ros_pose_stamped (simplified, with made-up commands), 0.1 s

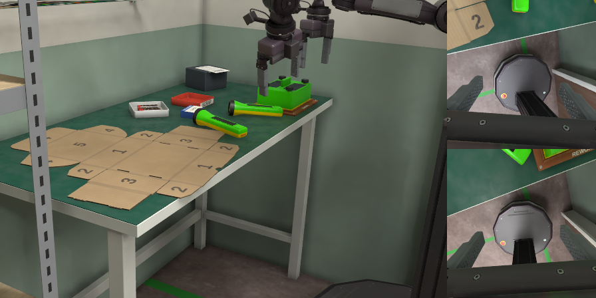R 375 -18 197, 0 0 -100, 0 -100 0, 110. L 282 266 192, 13 -28 -95, -4 -96 27, 110. Base. Camera -478 1288 458, 64 -70 -33, -73 -69 4
right_pose: {position: {x: 0.3754, y: -0.0176, z: 0.1971}, orientation: {x: 1.000, y: 0.000, z: -0.001, w: 0.001}}
right_gripper: {position: 0.1100}
left_pose: {position: {x: 0.2820, y: 0.2656, z: 0.1919}, orientation: {x: 0.988, y: -0.009, z: 0.069, w: 0.139}}
left_gripper: {position: 0.1100}
base: {forward: 0.0000, left: 0.0000, turn_left: 0.000}

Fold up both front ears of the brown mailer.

right_pose: {position: {x: 0.3753, y: -0.0180, z: 0.1971}, orientation: {x: 1.000, y: 0.000, z: 0.000, w: 0.000}}
left_pose: {position: {x: 0.2820, y: 0.2654, z: 0.1919}, orientation: {x: 0.988, y: -0.009, z: 0.069, w: 0.139}}
base: {forward: 0.0005, left: 0.0011, turn_left: 0.002}
